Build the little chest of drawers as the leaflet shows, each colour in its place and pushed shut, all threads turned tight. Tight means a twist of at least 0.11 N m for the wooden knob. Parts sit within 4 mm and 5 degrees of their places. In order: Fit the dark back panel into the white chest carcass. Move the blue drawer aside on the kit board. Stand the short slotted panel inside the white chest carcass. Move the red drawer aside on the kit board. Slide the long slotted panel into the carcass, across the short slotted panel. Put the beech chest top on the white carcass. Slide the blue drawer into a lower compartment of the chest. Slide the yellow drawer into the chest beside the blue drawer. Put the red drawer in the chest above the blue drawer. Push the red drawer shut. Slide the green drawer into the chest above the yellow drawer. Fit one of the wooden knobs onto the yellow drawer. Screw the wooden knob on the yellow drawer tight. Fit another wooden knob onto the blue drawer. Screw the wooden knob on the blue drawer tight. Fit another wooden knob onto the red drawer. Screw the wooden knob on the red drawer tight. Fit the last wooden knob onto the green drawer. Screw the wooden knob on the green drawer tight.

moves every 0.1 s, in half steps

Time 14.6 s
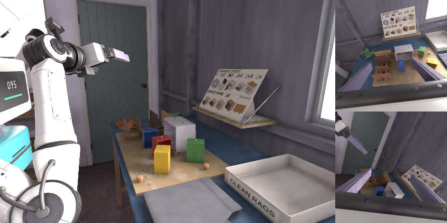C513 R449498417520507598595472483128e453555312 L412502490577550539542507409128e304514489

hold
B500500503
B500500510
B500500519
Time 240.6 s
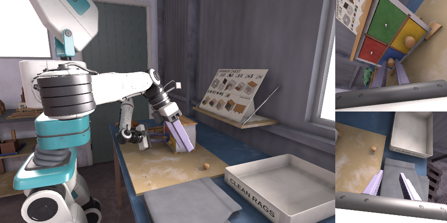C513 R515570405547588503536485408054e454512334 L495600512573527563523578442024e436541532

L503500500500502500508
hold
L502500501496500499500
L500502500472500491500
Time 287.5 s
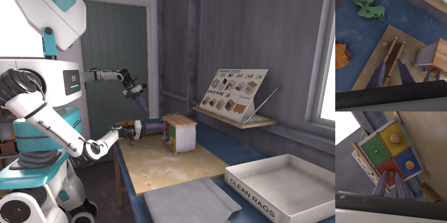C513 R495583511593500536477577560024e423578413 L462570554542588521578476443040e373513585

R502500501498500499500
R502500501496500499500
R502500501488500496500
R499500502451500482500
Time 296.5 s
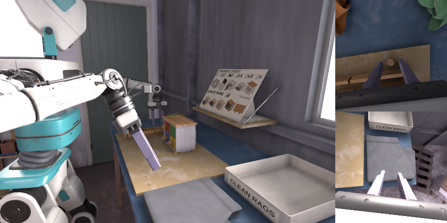C513 R491570374547588494516485403040e416522317 L481602578500600500594500535052e407521573

L498520499502498501500
L498522499
L500516500500500500468
L500510500
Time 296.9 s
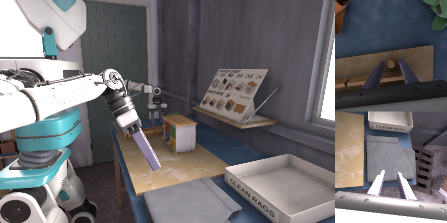C513 R491570374547588494516485403040e416522317 L481606578500600500594500535052e408523573

L500506500
hold
L500502500
hold
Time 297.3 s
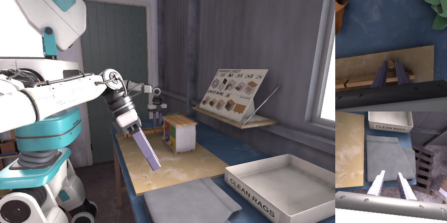C513 R491570374547588494516485402040e416522317 L481607578500600500594500535024e408523573

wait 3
L500494500
L500484500
L500464500
L499446494501500498500e494472508
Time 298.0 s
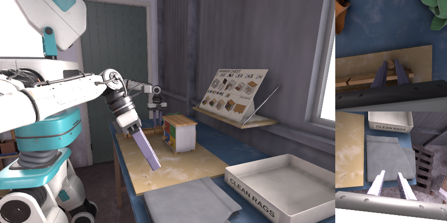C513 R491570374547588494516485403040e416522317 L481603578500600500594500535024e407522573

L502440478505500491500
L501444460506500482500
L504460437511500470500
L505476415514500463500
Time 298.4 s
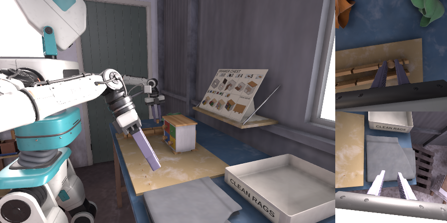C513 R491570374547588494516485403040e416522317 L482591569514599507592484535024e398517578

L506488398516500454500
L505494387517500450500
L504496381517502450500e504514498
L504492381518502448500
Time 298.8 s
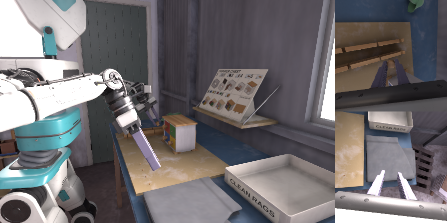C513 R491570374547588494516485402040e416522317 L483589546548585520580448530024e394519580

L506488382518502448500
L506488382518500448500
L504486384519500446500
L504484384519500446500e599578403
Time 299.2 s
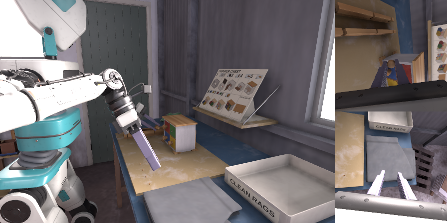C513 R491570374547588494516485403040e416522317 L484587520577556530553417519024e410532569

L514482389519500446500e592576386
L524482394518500448500e575570378
L542484408517502452500e555552388
L555486426515502458500e538534406
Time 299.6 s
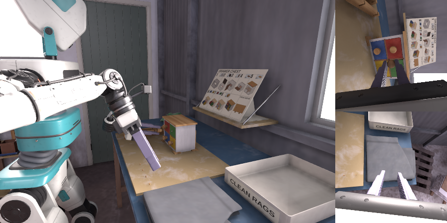C513 R491570374547588494516484403040e416522317 L489584497592518536517402506024e428546544

L555494452511502470500e522522433
L550500475508502481500e512510459
L535502492505502491500
L520504500
